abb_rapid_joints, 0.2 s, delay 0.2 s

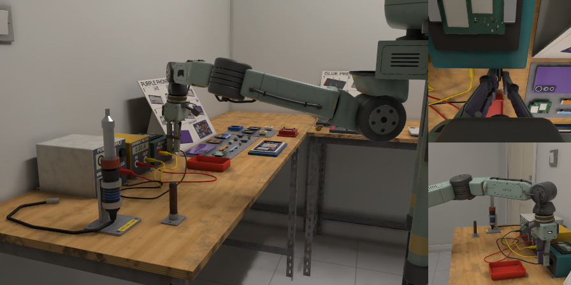R joints -25 104 96 71 -103 -86 -50, 855 -110 816, 7 1 -100, 9 -100 0, 11. Torso joints 556. Base. Camera 156 1048 1121, 42 -88 -21, -90 -43 0
MoveAbsJ [-25.3,104.4,96.5,70.9,-102.6,-86.0,-50.1], vmax, fine, tool0;
g_MoveTo 10.6;
Set_torso [556.1];
Set_base [0.0,0.0,0.0];

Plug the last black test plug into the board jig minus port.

MoveAbsJ [-25.4,104.4,96.4,71.2,-102.5,-86.0,-50.2], vmax, fine, tool0;
g_MoveTo 25.8;
Set_base [-0.4,0.0,0.0];
